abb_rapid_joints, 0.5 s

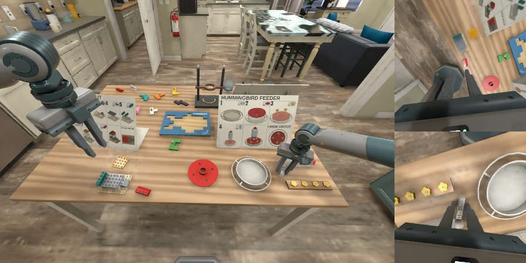R joints 70 61 -95 98 -104 69 65, 550 -424 23, 0 0 -100, 42 91 0, 30. L joints 105 63 -88 133 -74 97 -42, 431 302 348, 0 0 -100, 92 -38 1, 30. Torso joints 763. Base. Head 0 45. Camera 137 0 710, 71 0 -71, 0 -100 0
T_ROB_R: MoveAbsJ [69.5,61.2,-95.2,98.2,-103.7,68.7,64.6], vmax, fine, tool0;
T_ROB_R: g_MoveTo 29.8;
T_ROB_L: MoveAbsJ [105.3,63.0,-87.6,132.6,-74.3,96.7,-41.8], vmax, fine, tool0;
T_ROB_L: g_MoveTo 30.4;
Set_torso [762.6];
Set_base [0.0,0.0,0.0];
Set_head [0.1,44.8];

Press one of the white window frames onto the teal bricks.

T_ROB_R: MoveAbsJ [68.7,60.8,-95.3,97.4,-104.2,67.9,65.1], vmax, fine, tool0;
T_ROB_R: g_MoveTo 0.0;
Set_base [0.1,-0.1,0.0];
